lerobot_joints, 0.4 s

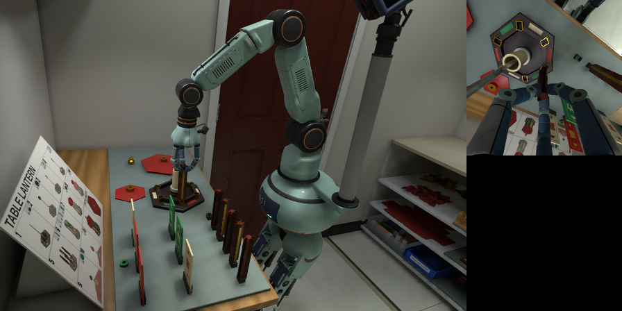R joints 3 15 114 0 46 -94, 428 -26 175, 0 -1 -100, 0 100 -1, 8, tips 0 -13 146, 10 6 146, -11 6 145. Torso joints 310. Base. Camera 664 823 626, -40 -82 -40, -92 38 13
{"j1.pos": 3.3, "j2.pos": 14.9, "j3.pos": 113.6, "j4.pos": 0.0, "j5.pos": 46.1, "j6.pos": -93.5, "grip.pos": 6, "thumb_x.pos": 0.0, "thumb_y.pos": -12.6, "thumb_z.pos": 145.7, "index_x.pos": 9.9, "index_y.pos": 6.0, "index_z.pos": 145.9, "middle_x.pos": -10.5, "middle_y.pos": 6.0, "middle_z.pos": 145.3, "t1.pos": 310.2, "forward.pos": 0.0, "left.pos": 0.0, "turn_left.pos": 0.0}

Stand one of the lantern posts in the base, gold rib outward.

{"j1.pos": 3.3, "j2.pos": 15.9, "j3.pos": 114.1, "j4.pos": 0.0, "j5.pos": 44.7, "j6.pos": -94.1, "grip.pos": 3, "thumb_x.pos": 0.0, "thumb_y.pos": 5.6, "thumb_z.pos": 135.5, "index_x.pos": -10.3, "index_y.pos": -8.7, "index_z.pos": 129.9, "middle_x.pos": 9.5, "middle_y.pos": -7.0, "middle_z.pos": 131.3, "t1.pos": 310.2, "forward.pos": 0.0, "left.pos": -0.2, "turn_left.pos": 0.0}
